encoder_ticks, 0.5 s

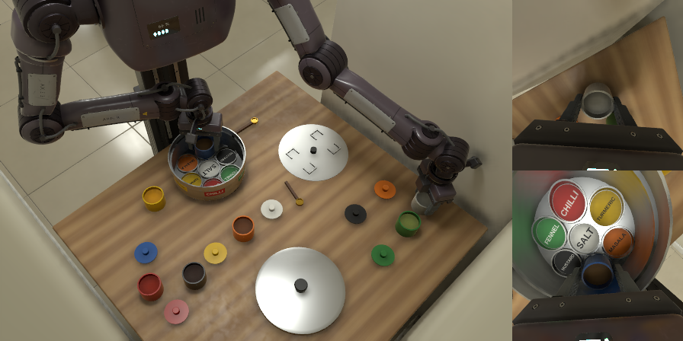R joints -5 25 -79 112 0 -87 112, 115 21 901, -1 0 -100, -54 -84 1, 62. L joints 32 12 23 45 12 -79 35, 549 459 892, 0 -1 -100, 95 -30 0, 55. Torso joints 930. Base. Camera 907 -237 2016, -48 26 -84, 47 88 0
1992,2327,1153,3318,2047,1060,3325,62,2409,2187,2312,2562,2182,1151,2448,55,930,0,0,2048

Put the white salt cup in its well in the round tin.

1966,2334,1197,3449,2019,944,3324,61,2384,2182,2298,2660,2199,1078,2443,45,930,0,0,2048
